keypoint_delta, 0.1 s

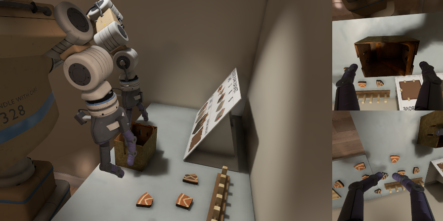R -76 332 412, 23 97 7, 43 -17 89, 21, tips 0 -19 146, 0 18 146. L -76 378 662, 15 99 -1, 28 -3 96, 126, tips 0 82 142, 0 -79 144. Base. Camera 495, 2 41 91, 100 -6 0

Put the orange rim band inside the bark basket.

R500500500498501495502499503i500500500 L500500500t500496502i500501500 B500500500
